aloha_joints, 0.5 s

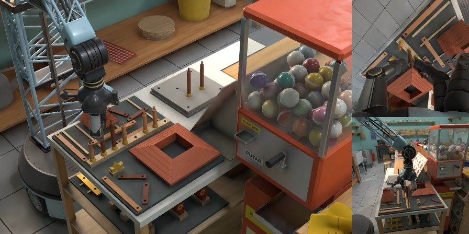R joints 44 54 29 85 -28 53 -140, 738 -318 978, -5 5 -100, -69 73 7, 22, tips 0 -24 176, 30 122 160, 0 21 178, -30 122 160. Torso joints 622. Camera 1872 -1013 2041, -59 52 -62, 68 74 -2
[0.765, 0.938, 0.505, 1.483, -0.488, 0.917, -2.438, 0.14, 0.000, -0.024, 0.176, 0.030, 0.122, 0.160, 0.000, 0.021, 0.178, -0.030, 0.122, 0.160, 0.622]

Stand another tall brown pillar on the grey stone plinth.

[0.764, 0.939, 0.502, 1.483, -0.486, 0.915, -2.431, 0.00, 0.000, -0.017, 0.176, 0.030, 0.125, 0.157, 0.000, 0.012, 0.178, -0.030, 0.125, 0.157, 0.622]
